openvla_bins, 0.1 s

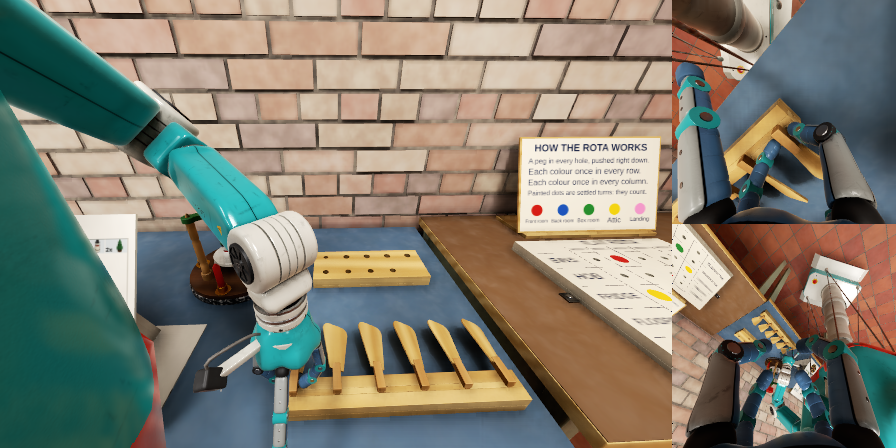R 368 -8 -175, -20 63 75, -96 2 -28, 40, tips 0 -26 123, 27 0 123, 0 27 123, -27 0 123. L -61 221 318, 1 91 41, -100 3 -3, 16, tips 0 15 123, 95 0 110, 0 -14 124, -96 0 108. Base. Head 46 28. Camera 1167, 0 -88 -47

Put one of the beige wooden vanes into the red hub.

128 128 128 128 128 128 81 128 128 128 128 128 128 128 128 128 128 128 128 128 128 128 128 128 128 13 128 127 128 128 128 128 128 129 128 128 128 128 128 128 128 128 128
